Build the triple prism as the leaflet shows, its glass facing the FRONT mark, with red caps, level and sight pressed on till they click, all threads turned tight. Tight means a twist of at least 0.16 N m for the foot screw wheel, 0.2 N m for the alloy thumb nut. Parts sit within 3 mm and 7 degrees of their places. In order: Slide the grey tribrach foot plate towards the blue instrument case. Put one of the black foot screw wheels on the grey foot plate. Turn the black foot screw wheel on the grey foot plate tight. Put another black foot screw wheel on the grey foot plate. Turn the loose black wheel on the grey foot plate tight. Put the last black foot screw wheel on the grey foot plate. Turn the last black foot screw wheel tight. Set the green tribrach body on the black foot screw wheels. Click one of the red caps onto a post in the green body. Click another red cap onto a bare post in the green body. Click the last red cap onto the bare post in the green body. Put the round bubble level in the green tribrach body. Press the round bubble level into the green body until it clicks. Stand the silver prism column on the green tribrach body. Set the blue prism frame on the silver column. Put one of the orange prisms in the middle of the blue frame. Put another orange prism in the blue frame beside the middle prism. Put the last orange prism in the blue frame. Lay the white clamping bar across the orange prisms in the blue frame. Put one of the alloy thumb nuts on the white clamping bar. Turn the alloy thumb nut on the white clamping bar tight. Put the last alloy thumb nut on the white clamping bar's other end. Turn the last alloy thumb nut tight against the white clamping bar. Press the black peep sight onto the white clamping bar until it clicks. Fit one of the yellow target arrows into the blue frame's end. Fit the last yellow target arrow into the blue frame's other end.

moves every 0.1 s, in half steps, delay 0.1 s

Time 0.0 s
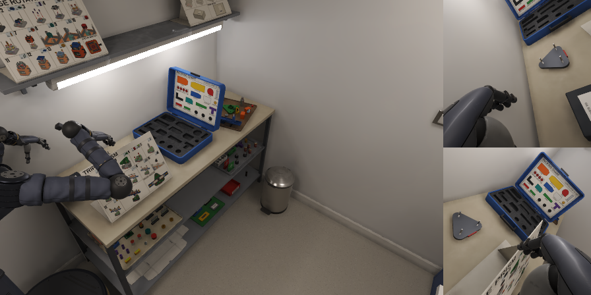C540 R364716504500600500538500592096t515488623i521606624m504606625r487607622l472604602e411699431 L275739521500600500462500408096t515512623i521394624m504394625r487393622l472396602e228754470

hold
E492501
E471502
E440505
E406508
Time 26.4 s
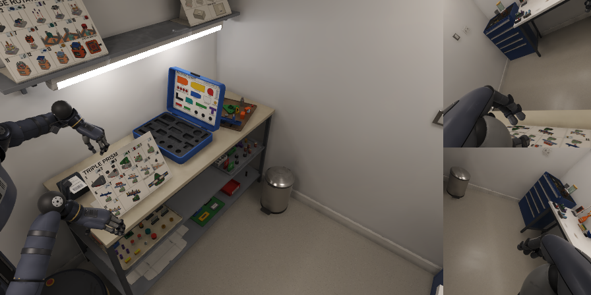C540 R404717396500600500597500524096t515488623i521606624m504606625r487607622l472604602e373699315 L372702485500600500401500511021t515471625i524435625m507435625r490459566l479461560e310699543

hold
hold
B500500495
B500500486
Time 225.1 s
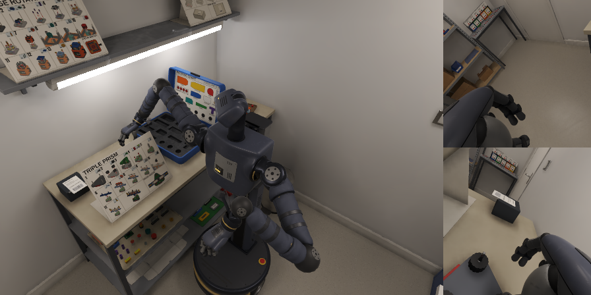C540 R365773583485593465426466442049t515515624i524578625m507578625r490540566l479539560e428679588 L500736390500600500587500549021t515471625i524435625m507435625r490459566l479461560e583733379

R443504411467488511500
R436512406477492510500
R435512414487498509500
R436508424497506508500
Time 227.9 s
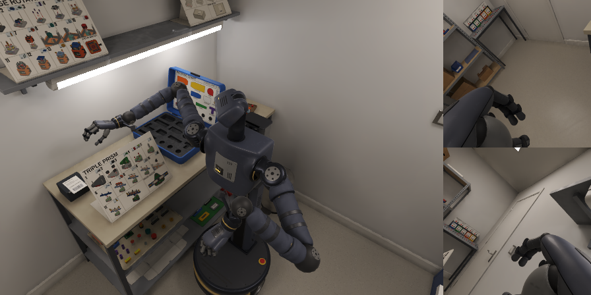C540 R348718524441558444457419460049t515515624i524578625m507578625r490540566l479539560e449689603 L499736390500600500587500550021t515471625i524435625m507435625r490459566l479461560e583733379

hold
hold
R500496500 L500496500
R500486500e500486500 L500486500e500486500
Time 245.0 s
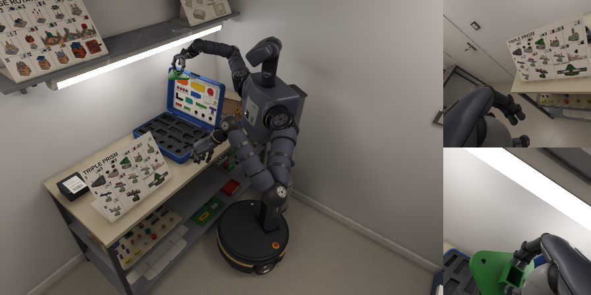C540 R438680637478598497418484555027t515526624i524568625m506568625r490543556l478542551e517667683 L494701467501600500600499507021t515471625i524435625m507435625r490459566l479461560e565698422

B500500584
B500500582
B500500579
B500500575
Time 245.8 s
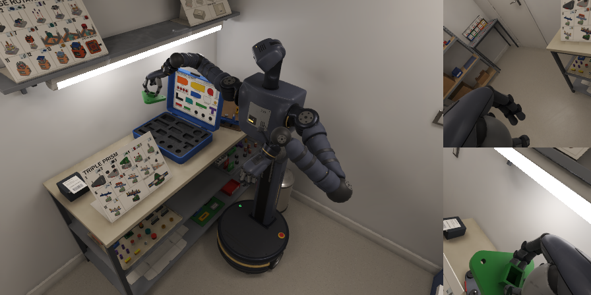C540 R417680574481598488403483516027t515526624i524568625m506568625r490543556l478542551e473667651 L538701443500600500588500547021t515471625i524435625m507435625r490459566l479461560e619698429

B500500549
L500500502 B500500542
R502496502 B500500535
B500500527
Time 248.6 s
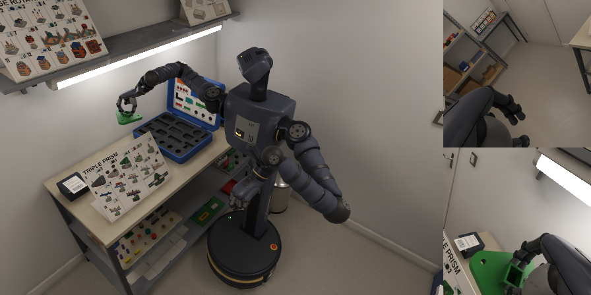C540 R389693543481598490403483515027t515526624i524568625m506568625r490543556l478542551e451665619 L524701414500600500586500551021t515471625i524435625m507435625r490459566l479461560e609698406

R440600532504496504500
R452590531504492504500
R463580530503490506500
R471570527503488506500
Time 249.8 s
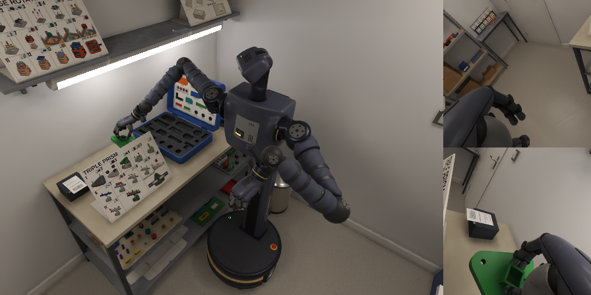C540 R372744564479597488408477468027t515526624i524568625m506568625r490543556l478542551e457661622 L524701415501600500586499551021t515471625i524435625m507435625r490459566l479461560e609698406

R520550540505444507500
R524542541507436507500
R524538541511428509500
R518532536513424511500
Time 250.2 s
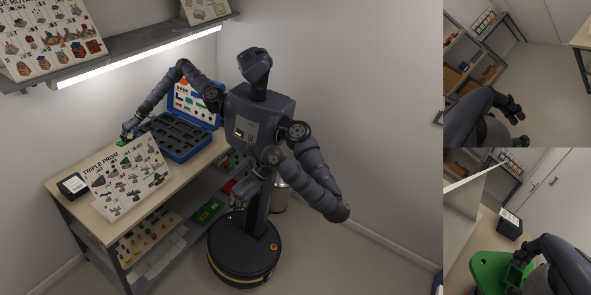C540 R377755573481597485433476430027t515526624i524568625m506568625r490543556l478542551e456663622 L525701415500600500586500551021t515471625i524435625m507435625r490459566l479461560e609698406

R513524530513422511500
R506516523513424511500
R500512516513426511500
R495510510513428511500
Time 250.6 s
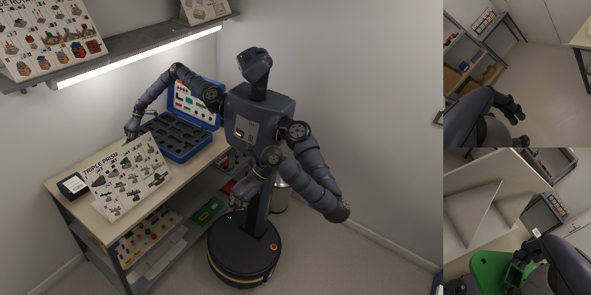C540 R378761579481597483483480403027t515526624i524568625m506568625r490543556l478542551e448666617 L524701415500600500586500551021t515471625i524435625m507435625r490459566l479461560e609698406

R493508507515426512500
R494508503515424512500
R494508499515422512500
R494506495513422509500
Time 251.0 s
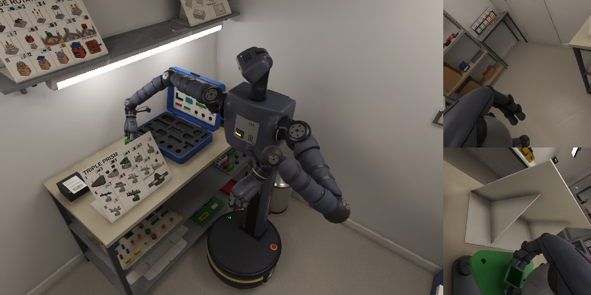C540 R377764581482597484546493411027t515526624i524568625m506568625r490543556l478542551e436676606 L524701415501600500586500551021t515471625i524435625m507435625r490459566l479461560e609698406

R496504496513422509500
R498500496513422507500
R500498496513420507500
R501498494513420507500
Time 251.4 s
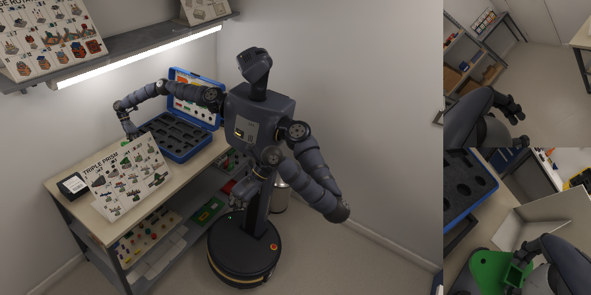C540 R377765581486598484587504451027t515526624i524568625m506568625r490543556l478542551e429682595 L524701415501600500586500551021t515471625i524435625m507435625r490459566l479461560e609698406

R499502494514422505500
R496506496516422502500e475506453
R496512496518424500500
R495518491518428498500t503522493m499488495
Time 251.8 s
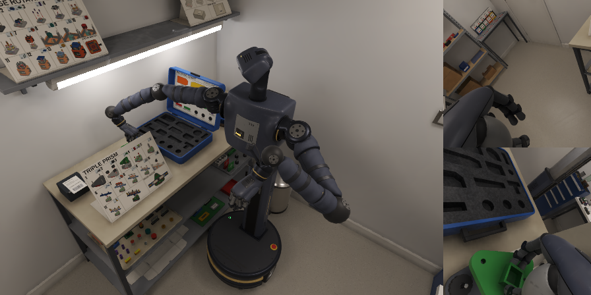C540 R376767581492599487600508500027t515526624i524568625m506568625r490543556l478542551e426684589 L525701415501600500586500551021t515471625i524435625m507435625r490459566l479461560e609698406

R499526492519432496500
R501526494517446494500
R503520494513462495500
R502510496508480499500t502524492
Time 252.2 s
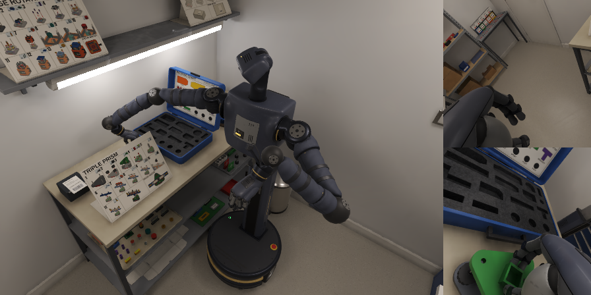C540 R376773580500600499589501546027t516526624i524568625m506568625r490543556l478542551e422687579 L524701415501600500586499551021t515471625i524435625m507435625r490459566l479461560e609698406

hold
hold
hold
hold
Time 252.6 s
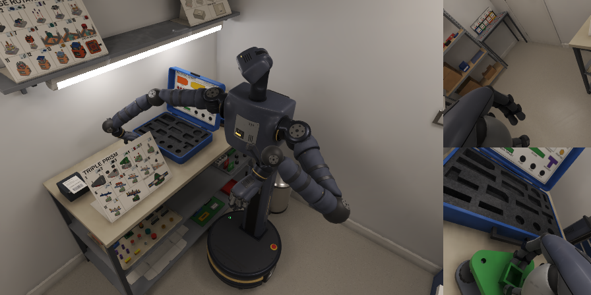C540 R376773580499600500587501549027t516526624i524568625m506568625r490543556l478542551e422687579 L525701415500600500586500551021t515471625i524435625m507435625r490459566l479461560e609698406

hold
R502496498
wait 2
R502496500
hold
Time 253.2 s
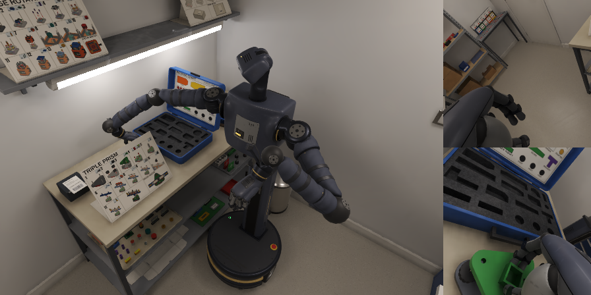C540 R377773580499600500587501549027t516526624i524568625m506568625r490543556l478542551e422687579 L525701415501600500586499551021t515471625i524435625m507435625r490459566l479461560e609698406

hold
R496502500498498498500
R492508501498496498500
R494510499
R498512500
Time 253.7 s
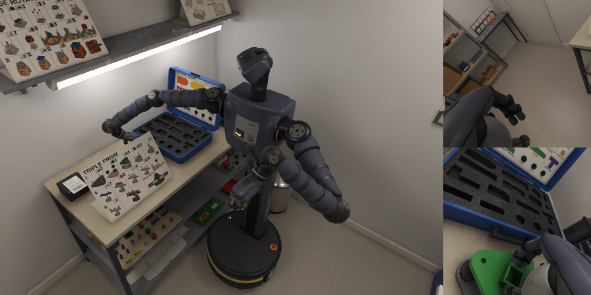C540 R376774580501600499586500550027t516526624i524568625m506568625r490543556l478542551e422688577 L525701415500600500586500551021t515471625i524435625m507435625r490459566l479461560e609698406

R500520500
R502528500
R502526500
R500516500
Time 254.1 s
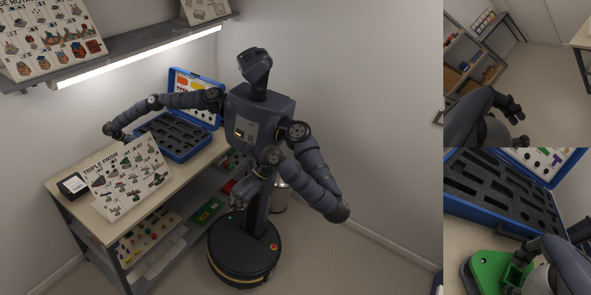C540 R375780580500600499586500550027t516526624i524568625m506568625r490543556l478542551e422693572 L525701415501600500586500551021t515471625i524435625m507435625r490459566l479461560e609698406

R500506500
Rt501524492i498488497m500488495
hold
hold
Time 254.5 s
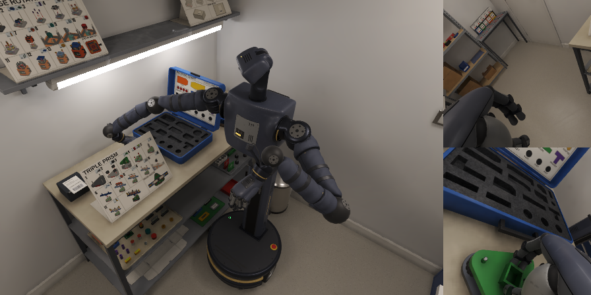C540 R375782580500600499586500550027t515526624i524568625m506568625r490543556l478542551e422695571 L525701415500600500586500551021t515471625i524435625m507435625r490459566l479461560e609698406

R502500500t500518495i499491498m500491497
Rt500506499i500497499m500497499
Rt500499500i500501500m500501500
Rt500498500i500502500m500502500
Rt500497500i500504500m500504500
Rt500497500i500505500m500504500
Rt500494500i500505500m500505500r500498504l500500503
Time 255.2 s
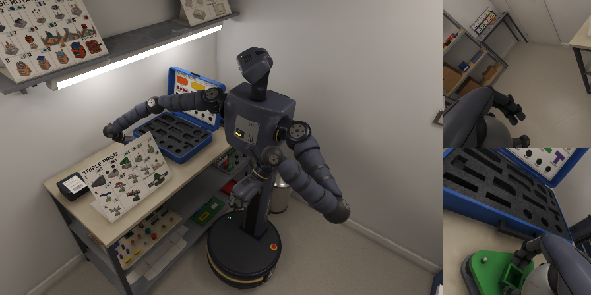C540 R375782580500600499586500550033t515522624i523570625m506570625r490543556l478542551e422695572 L525701415500600500586500551021t515471625i524435625m507435625r490459566l479461560e609698406

Rt500496500r500499503l500499503
Rt500498500r500498507l501498506
Rr500500504
Rr500500504l500500503
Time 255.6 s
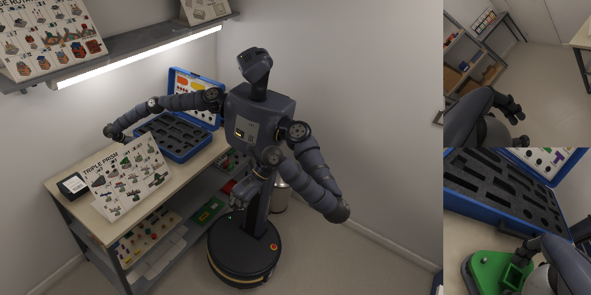C540 R375782580500600499586500550042t515518624i523575625m507575625r490541561l478540556e422695572 L525701415500600500586500551021t515471625i524435625m507435625r490459566l479461560e609698406

Rr500500502l500500502
Rr500500502
hold
R500496500r500500501l501500501
R500482500r500499501
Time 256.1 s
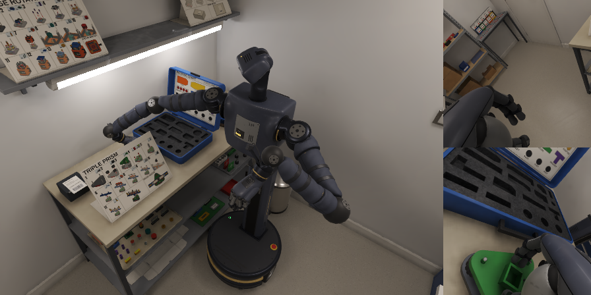C540 R375782580500600499586500550042t515518624i523575625m507575625r490541565l478540559e422694572 L525701415500600500586500551021t515471625i524435625m507435625r490459566l479461560e609698406

R500468500498498500500t500504500i500496500m500496500r500499501
R500460502492488499500t500505500i500495500m500495500r500499501
R501456506486474501500t500505500i500495500
R505444513480458502500t500504500i500498500m500499500
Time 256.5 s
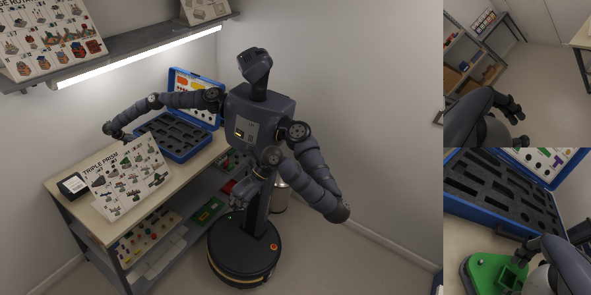C540 R375775580501600496583502556035t515522624i523571625m506571625r490540566l479540559e422687580 L525701415501600500586499551021t515471625i524435625m507435625r490459566l479461560e609698406

R508434519476446503500t501512498i500494499m500495499r500500498l500500498
R511432527477440508500t500503500i500498500m500498500r501500500l500499500
R515434532481438510500t499498500i501500500m500499500r500500501
R518436536489436509500r500500501
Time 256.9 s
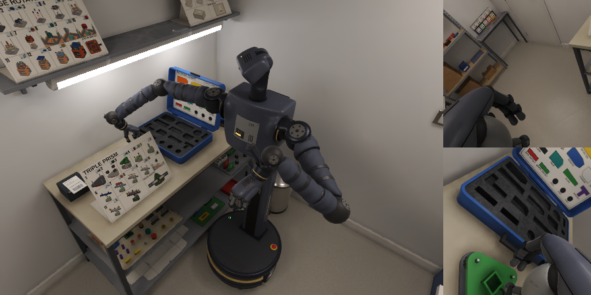C540 R377761584501598480554516582024t516529624i523567625m506568625r490540565l479539559e432677601 L525701415501600500586499551021t515471625i524435625m507435625r490459566l479461560e609698406

R520434538497436510500i500502500l500500501
R518432540505434511500t500499500
R518430540511434511500e566492563
R516432538515440508500e561496551
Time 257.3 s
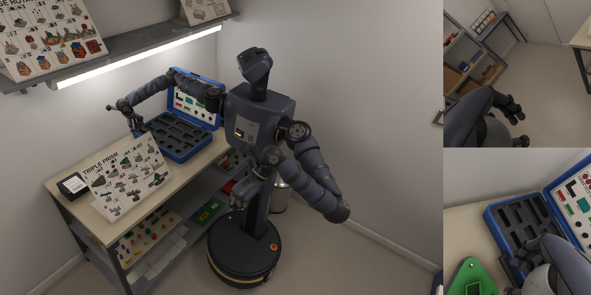C540 R380749591504598479514520597030t515524624i524569625m507569625r490540566l479539560e443674613 L525701415501600500586499551021t515471625i524435625m507435625r490459566l479461560e609698406

R513436532517446506500
R510440523520450504500
R508444517520452502500
R506444515522454498500
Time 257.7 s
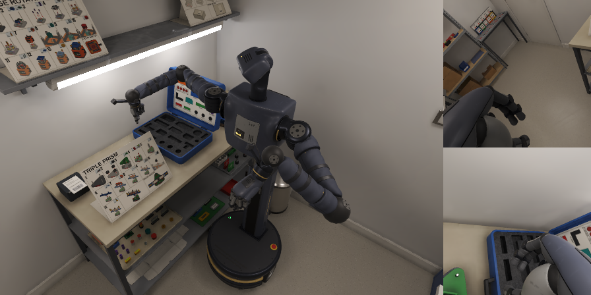C540 R383734599505600494472507596030t515524624i523570625m507569625r490540566l479539560e455672622 L525701415500600500586500551021t515471625i524435625m507435625r490459566l479461560e609698406

R505444513524456497500e523490512
R503444510525456495500
R503446506525458495500
R501450506525462493500
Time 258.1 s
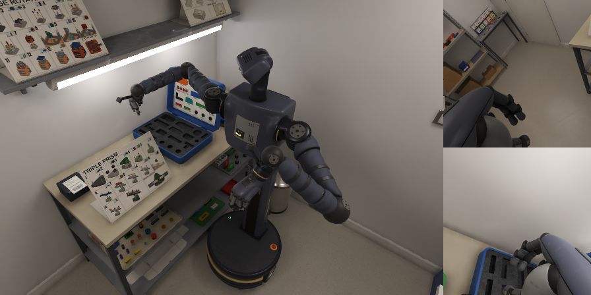C540 R385721603506599516438491578030t515524624i523570625m507569625r490540566l479539560e461668626 L525701415501600500586500551021t515471625i524435625m507435625r490459566l479461560e609698406

R502454504525464491500
R500456502527464491500
R500456500529464489500e508488503
R498452498536462486500e500486498
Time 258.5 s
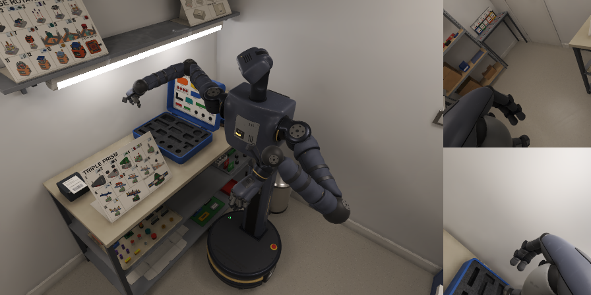C540 R385710604505593536419483556030t515524624i523570625m507569625r490540566l479539560e463665627 L525701415500600500586500551021t515471625i524435625m507435625r490459566l479461560e609698406

R498446498542458482500e502480498
R496444496548456479500e500472496
R494442495551456475500e499470494
R495446493553460473500e495462489
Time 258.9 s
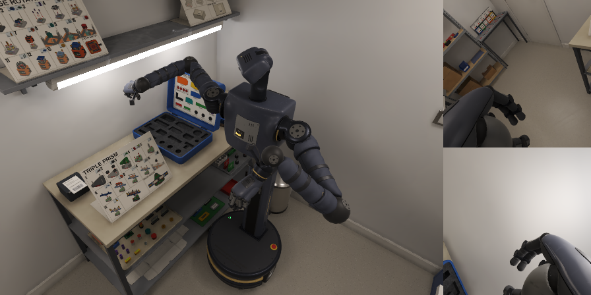C540 R384698604501576565404483522030t515524624i523570625m507569625r490540566l479539560e463659625 L525701415500600500586500551021t515471625i524435625m507435625r490459566l479461560e609698406

R495454493551464475500e500440484
R497466494540474480500e500436480
R496476496528484487500e500450482
R498488498513492493500e501472490
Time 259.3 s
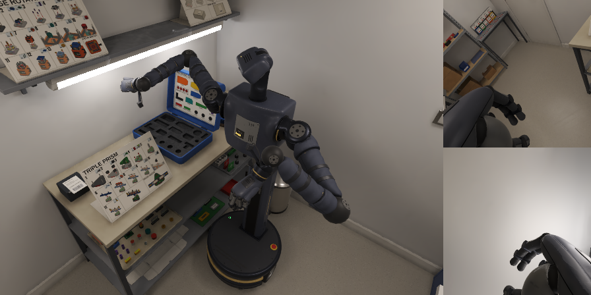C540 R383689604495553585400496497030t515524624i523570625m507569625r490540566l479539560e463650623 L525701415501600500586500551021t515471625i524435625m507435625r490459566l479461560e609698406

hold
hold
hold
hold
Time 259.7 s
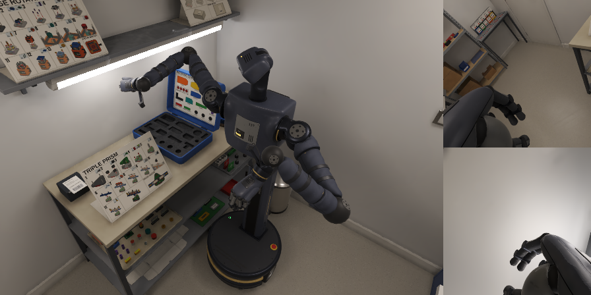C540 R382687604493548588400499493030t515524624i523570625m507569625r490540566l479539560e463646621 L525701415500600500586500551021t515471625i524435625m507435625r490459566l479461560e609698406

hold
B496500502
B484500507
B469500514
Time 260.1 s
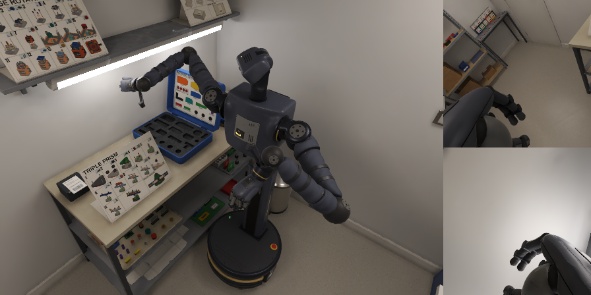C540 R383688605494548588400499493030t515524624i523570625m507569625r490540566l479539560e465646623 L525702415501600501586499551021t515471625i524435625m507435625r490459566l479461560e610698408

B455499523
R513496511 B448498529
R509496505 L511496507 B448498528
B454498523
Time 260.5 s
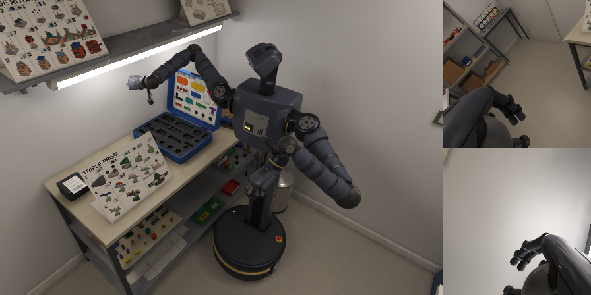C540 R393687612488548587401498487030t515524624i523570625m507569625r490540566l479539560e471646634 L547701432500600500583500556021t515471625i524435625m507435625r490459566l479461560e631698428

B466499517
R489504492 L487504492 B482499509
B495499500
B500499488
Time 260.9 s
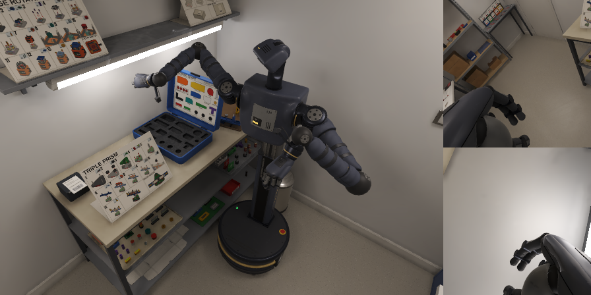C540 R396687614485548586401499484030t515524624i523570625m507569625r490540566l479539560e474646638 L556701439500600500581500559021t515471625i524435625m507435625r490459566l479461560e640698438

B501499476
R503500505 B501499465
R504500511 B500499456
B500499448
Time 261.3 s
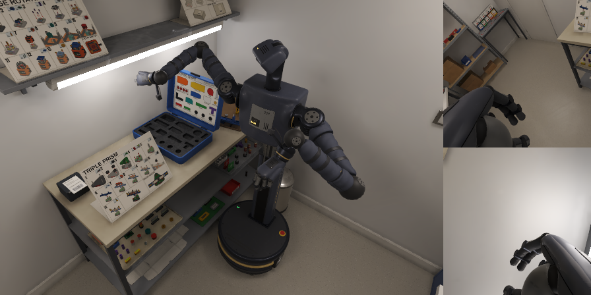C540 R402687629493548588400499493030t515524624i523570625m507569625r490540566l479539560e482646647 L544701440500600500586500552021t515471625i524435625m507435625r490459566l479461560e628698432

R500500504 L498500502 B500499441
B500499435
L498500498 B500499429
R502500502 B500499424
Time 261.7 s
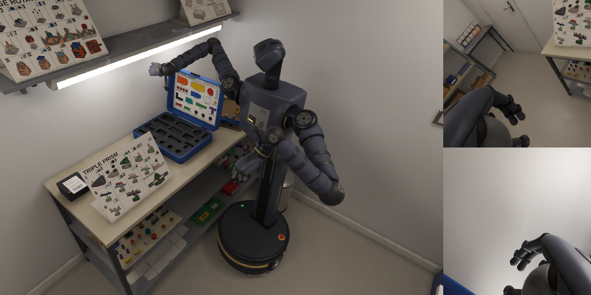C540 R416687656507548587400499509030t515524624i523570625m507569625r490540566l479539560e495646659 L525702446501600500593499537021t515471625i524435625m507435625r490459566l479461560e611698426

B500499421
B500499419
L500500502 B500499418
B500499419
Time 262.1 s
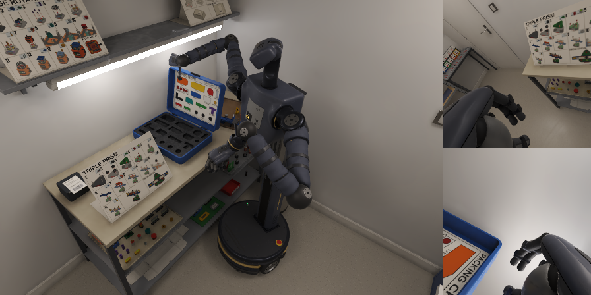C540 R448687695530548582406499535030t515524624i523570625m507569625r490540566l479539560e528646677 L498701464501600500599499511021t515471625i524435625m507435625r490459566l479461560e570698421

B500499421
B500499425
B500499429
B500499435
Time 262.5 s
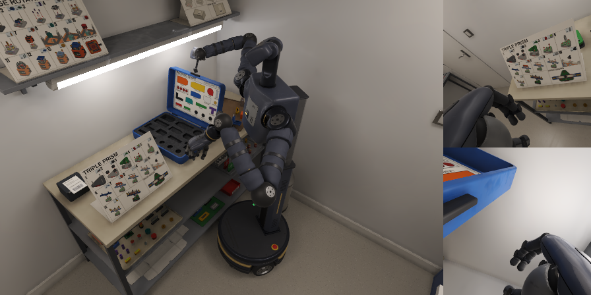C540 R482687720548548573417499555030t515524624i523570625m507569625r490540566l479539560e556646684 L479701483501600500599499488021t515471625i524435625m507435625r490459566l479461560e540698425

B500499441
L501500497 B499499450
B499499459
R499498498 B500499468
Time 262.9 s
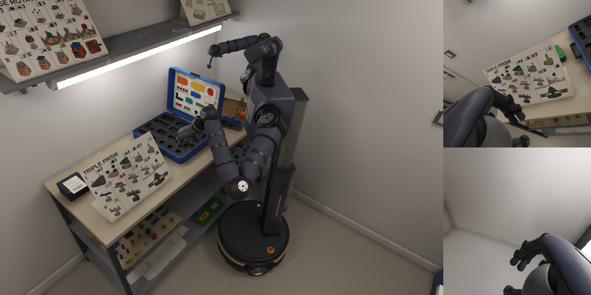C540 R505687731558548566425499566030t515524624i523570625m507569625r490540566l479539560e572646685 L469701497501600500597499475021t515471625i524435625m507435625r490459566l479461560e523698430

R497498497 L500500497 B500499477
B499499488
R496500498 L500500497
hold
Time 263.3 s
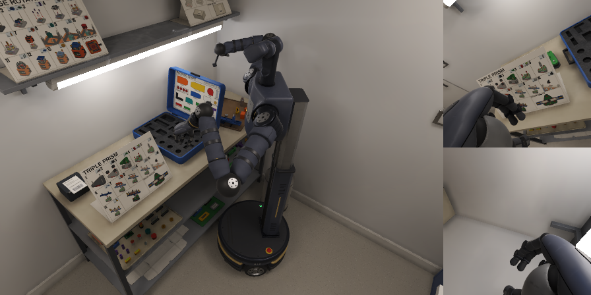C540 R515687735562548562429499571030t515524624i523570625m507569625r490540566l479539560e582646685 L466701503500600500595499469021t515471625i524435625m507435625r490459566l479461560e514698434

hold
hold
hold
R490514504495504510500 B500500500
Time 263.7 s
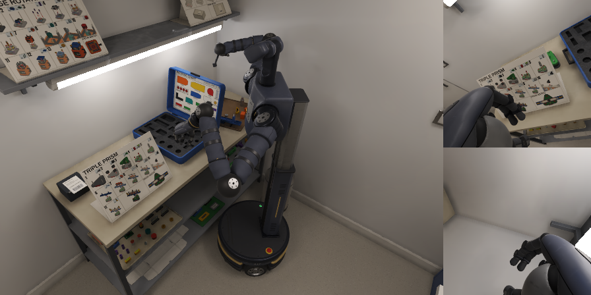C540 R515687734562548562429499571030t515524624i523570625m507569625r490540566l479539560e581646685 L466701503500600500595500469021t515471625i524435625m507435625r490459566l479461560e515698434

R481528506488510522500
R470544512483514535500
R463554513480518540500
R464554511483520538500
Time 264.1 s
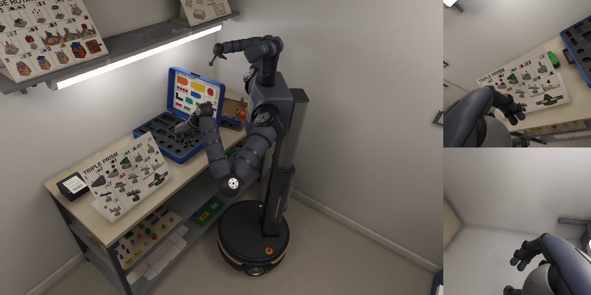C540 R510695736556564553436493576030t515524624i523570625m507569625r490540566l479539560e579650687 L466701503500600500595500469021t515471625i524435625m507435625r490459566l479461560e515698434

R471548510485518533500
R473548509483520532500e484530512
R474552510483522532500e481532512
R474556510486522529500
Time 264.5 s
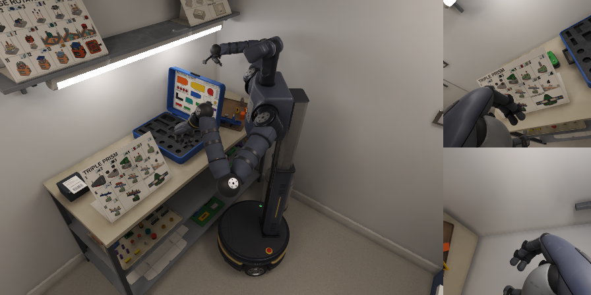C540 R503708738542584533453489588030t515524624i523570625m507569625r490540566l479539560e574658691 L466701503500600500595500469021t515471625i524435625m507435625r490459566l479461560e515698434

R476556512488522528500
R476556509489520527500
R477556508489520524500
R477554508491518522500
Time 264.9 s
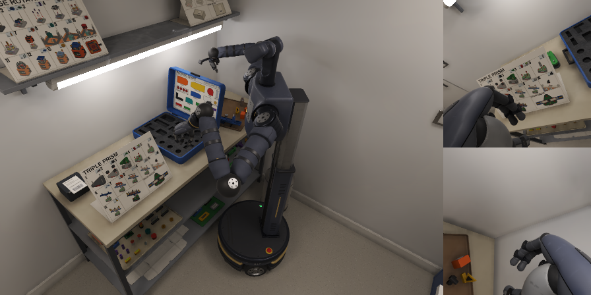C540 R497721739529594519470490595030t515524624i523570625m507569625r490540566l479539560e569662693 L466701503500600500595500469021t515471625i524435625m507435625r490459566l479461560e515698434

R478552509494516520500
R479550506494514517500
R479548506494514514500
R479546503495512513500
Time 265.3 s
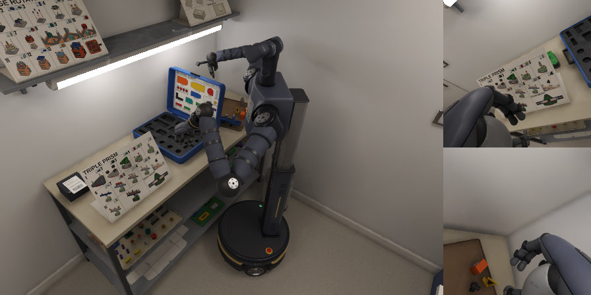C540 R492732741518598512482492598030t515524624i523570625m507569625r490540566l479539560e564665694 L466701503500600500595500469021t515471625i524435625m507435625r490459566l479461560e515698434

R480544502495510513500
R479542503495508513500
R477540502497508511500
R476542501497506511500
